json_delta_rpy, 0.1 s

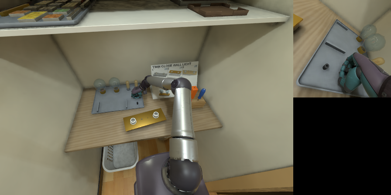R 682 132 853, 0 0 -100, 21 98 0, 0, tips 17 37 106, 19 51 108, 6 44 69, -10 41 61, -21 40 55. Base. Camera 21 142 1613, 65 -10 -75, -15 -99 0

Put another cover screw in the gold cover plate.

{"arm": {"position": {"x": 0.1, "y": 0.6, "z": 7.0}}}
